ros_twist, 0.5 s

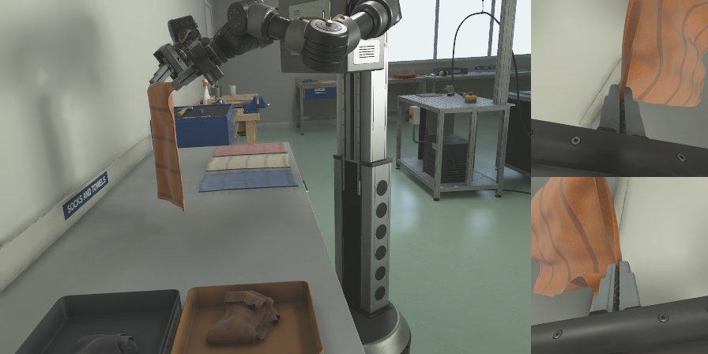R 650 -107 1253, 77 34 -54, 57 1 82, 3. L 650 60 1249, 75 -37 -55, -60 0 -80, 3. Base. Camera 1126 1220 1321, -52 -81 -27, -83 55 -5

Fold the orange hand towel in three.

right_twist: {linear: {x: 0.000, y: 0.003, z: -0.002}, angular: {x: 0.00, y: 0.00, z: 0.00}}
right_gripper: {position: 0.000}
left_twist: {linear: {x: 0.000, y: 0.002, z: 0.002}, angular: {x: 0.01, y: -0.02, z: 0.01}}
left_gripper: {position: 0.000}
cmd_vel: {linear: {x: 0.000, y: 0.000}, angular: {z: 0.000}}
